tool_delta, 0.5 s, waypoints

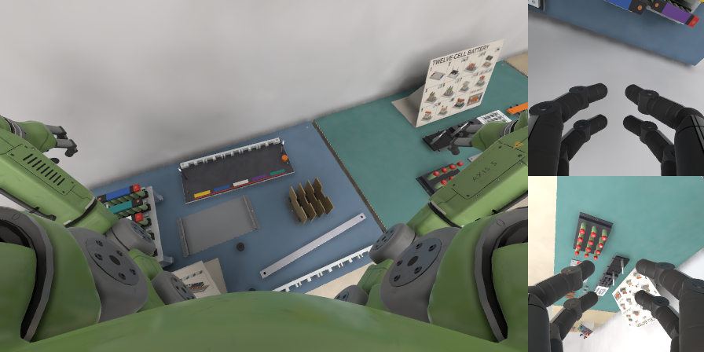R 520 437 297, 36 87 35, -71 0 71, 40, tips 18 -28 147, 18 28 147, -18 28 147, -18 -28 147. L -519 437 301, -32 87 38, -76 0 -65, 17, tips 18 16 146, 18 -17 147, -18 -17 146, -18 16 146. Base. Head 0 62. Camera 820, 0 88 47, 100 0 0

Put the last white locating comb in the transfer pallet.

R502500497500500500501i500500500m500500500r500500500 L500503500500500500501t500500500i500500500m500500500r500500500 B462627623 E501500
